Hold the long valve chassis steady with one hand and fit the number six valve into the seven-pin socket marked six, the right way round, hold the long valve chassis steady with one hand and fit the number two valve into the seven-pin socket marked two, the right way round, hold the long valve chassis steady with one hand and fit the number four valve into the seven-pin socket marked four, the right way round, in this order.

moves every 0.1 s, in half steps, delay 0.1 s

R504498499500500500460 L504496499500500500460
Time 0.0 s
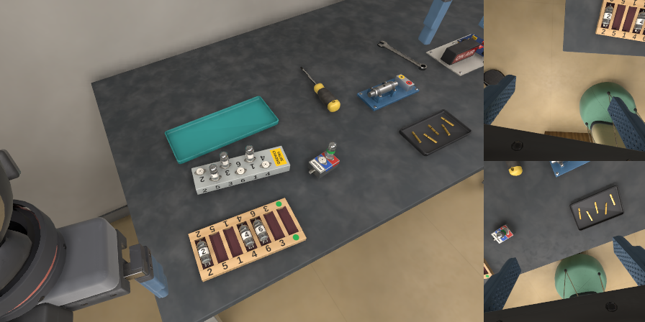C554 R588578372500600500596500529110e706542328 L461581265500600500596500529110e448556143

R498500494501492502460 L510502503500500500460
R487504488502482506460 L518510512500500500460e498492522
R470512478504462509460 L535526529500498500460e498486537
R451522463508438514460 L555546547500496500460
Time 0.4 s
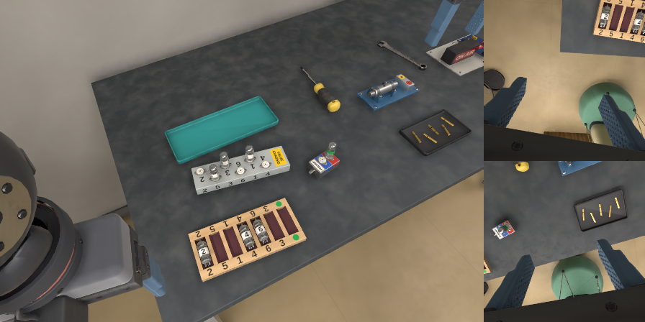C554 R585580370497600501592502539065e706543328 L464583267500600500596500529076e448556144

R437530454512420519473e478544511 L569560561500496500462
R431534450517414521500e477546511 L576566567
R424532444521408522500e472550511 L581570569503496501500
R426532443524410518500e469552510 L580570567
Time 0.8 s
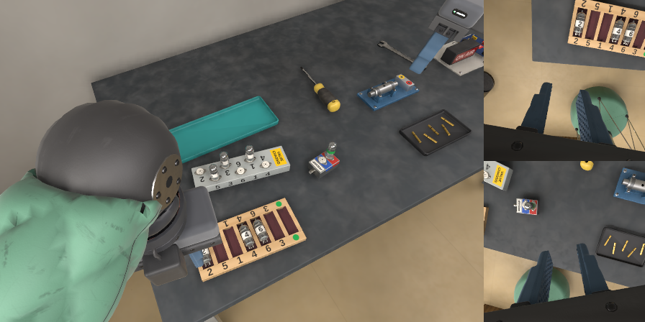C554 R570587360482598505552505585030e704550330 L479597281500600499595500532030e448549157

R423534442529408519500e465554509 L583572568502496499500
R425532446535410518500e464548508 L582570571
R426532448539414517500e464546506 L576570567500496500500
R427532445541416516500e461544505 L568572557502496499500
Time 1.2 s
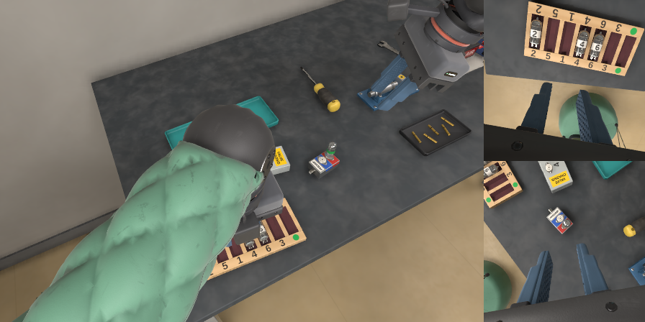C554 R555594350466594509493488599030e699559331 L494612295500600500594501534030e450541177

R426530443544416515500e460542503 L551568542502498499500e511520582
R427530445551418514500e460542501 L530562522e501544558
R427528445553424514500e460538501 L514546509
R436526452549432511500e463530499 L505522502
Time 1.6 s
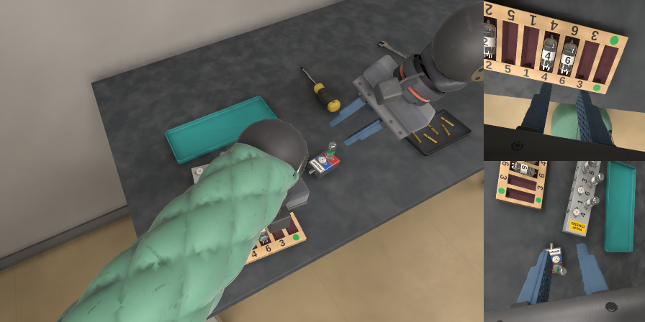C554 R536603336447584513436451559030e691567332 L505630305500600499593501536030e453544193

R450520461540446510500 L504508500
R469512476529466508500
R487504488514482503500
hold
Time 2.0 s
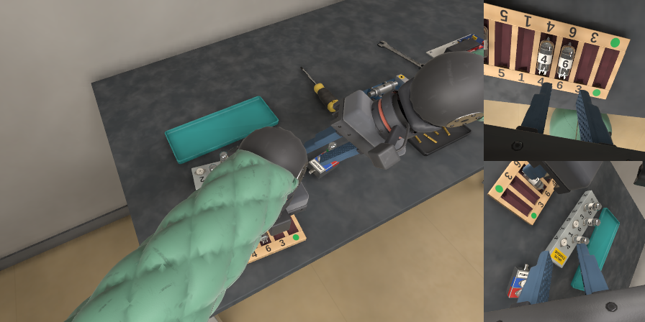C554 R526607329438577515425436519030e686570332 L505632306500600500593500536030e453546194

R501498497
hold
L502496499
hold
R504496499501500502500
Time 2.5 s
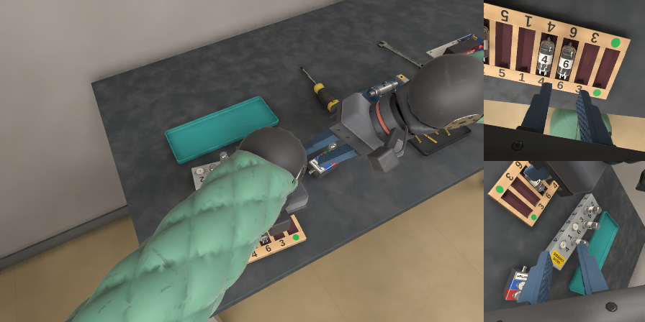C554 R525607329438577514425436517030e685571332 L505632305500600500593500536030e453546194

R506494498 L506494498
L506492498
hold
hold
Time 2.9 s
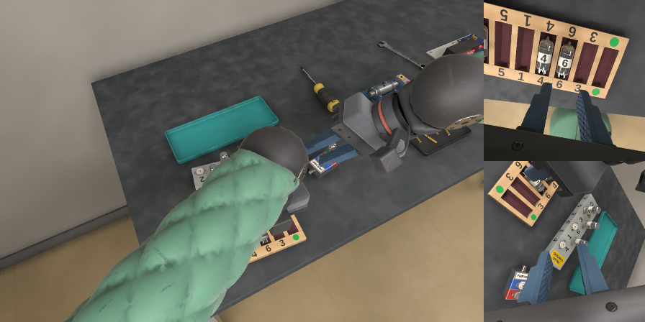C554 R526607329437577514425436517030e686571332 L506631305500600500593500536030e453546194

hold
L498508501500498500490
R503496497 L497520503
L496536506
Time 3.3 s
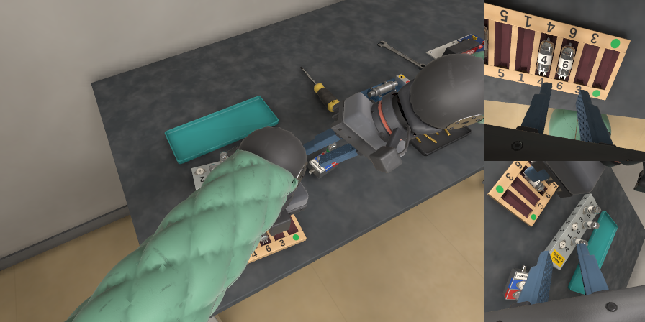C554 R526607329437577514425436517030e686571332 L505632306500600500593500537030e453546194

L494546507
L495538504e497536519
L500522500e494538513
Le497522510
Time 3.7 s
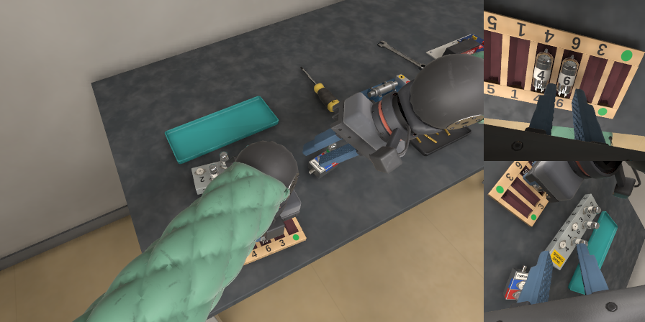C554 R526607329437577514425436517030e686571332 L504642307500600500593500537020e452551197

hold
L502496499
hold
hold
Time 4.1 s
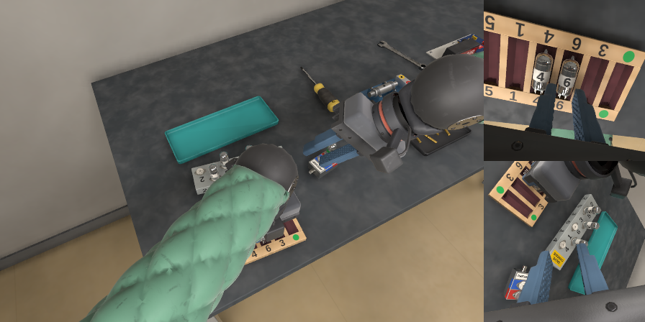C554 R526607329437577514425436517030e686570332 L504642307500600500593500537020e451554197

hold
L501496497
hold
L501496497
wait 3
L504500499
L504502499
